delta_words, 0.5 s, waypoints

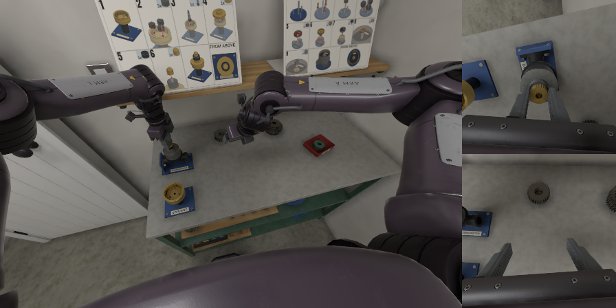R 25 427 426, -20 85 49, 93 0 38, 88. L -267 484 445, 0 100 0, 3 0 100, 28. Base. Head -12 51. Camera 1497, 0 78 62, 100 0 0

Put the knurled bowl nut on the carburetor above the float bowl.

R right 0 tipaway 0 L right 1 down 2 near 1 open 15 B500500500 E500500
